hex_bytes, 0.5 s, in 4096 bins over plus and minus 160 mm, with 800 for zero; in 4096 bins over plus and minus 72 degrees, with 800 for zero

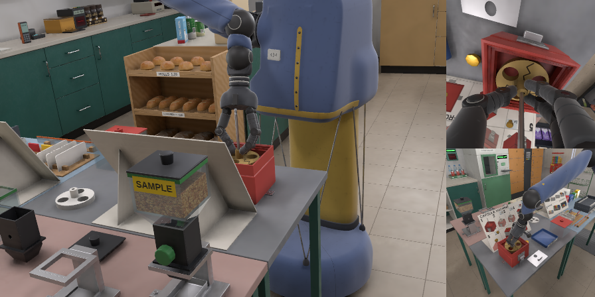R -1 518 1325, -10 93 -35, 96 0 -26, 12, tips 0 -17 176, 15 16 178, -15 17 178. Base. Camera 654, -3 36 93, 100 9 0

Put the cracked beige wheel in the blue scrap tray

7B780775A800800800FFF800800800800800800800800800800800800
